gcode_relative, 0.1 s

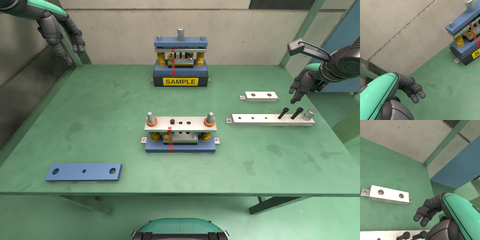R 493 -363 139, 1 0 -100, 87 -49 1, 30, tips 15 24 124, 24 70 126, 6 69 125, -10 41 66, -22 39 60. L 520 282 263, -1 0 -100, -100 0 1, 44, tips 15 -17 124, 24 -76 125, 6 -76 125, -10 -40 66, -21 -39 60. Base. Head 0 44. Camera 137 0 464, 62 0 -78, 0 -100 0

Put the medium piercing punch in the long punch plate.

T1 G91 G1 X0.0 Y-4.8 Z-10.7 A0.0 B0.2 C-0.4 S29.6
T2 G91 G1 X0.0 Y0.0 Z0.0 A0.0 B0.0 C0.0 S43.8
